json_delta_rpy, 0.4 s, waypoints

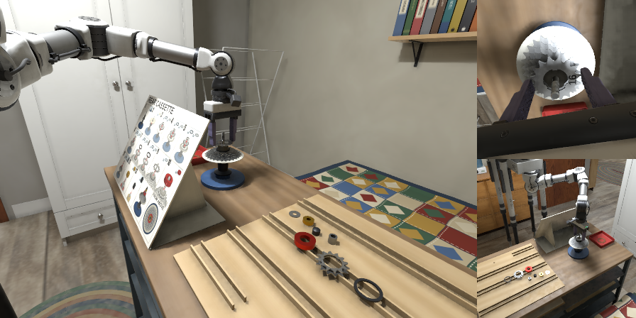R 745 61 146, 0 -1 -100, -100 -8 0, 68. Base. Camera 345 -548 377, 56 74 -38, 80 -60 3

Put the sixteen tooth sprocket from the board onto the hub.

{"arm": {"position": {"x": 0.0, "y": 0.0, "z": -4.7}, "grip": 0.53}, "base": {"forward": -0.1, "left": 0.1, "turn_left": 0.0}}
